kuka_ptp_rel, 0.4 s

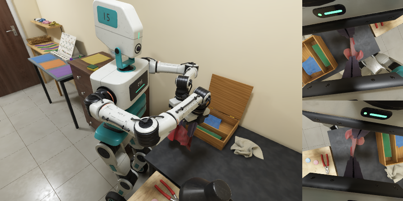R joints 95 18 -87 86 99 -94 -75, 461 -39 218, -7 4 -100, 60 80 -1, 2. L joints 88 19 -76 108 89 -101 51, 386 21 218, 5 -3 -100, -61 -79 0, 2. Torso joints 373. Base. Camera 543 -704 883, -35 74 -58, 91 42 0

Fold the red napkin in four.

R: PTP_REL {A1 -0.85, A2 -0.50, A3 -0.44, A4 0.75, A5 -0.90, A6 0.61, A7 -0.53}
R: GRIP(0.0)
L: PTP_REL {A1 -1.12, A2 1.10, A3 -0.53, A4 2.32, A5 -1.23, A6 0.99, A7 2.45}
L: GRIP(0.0)
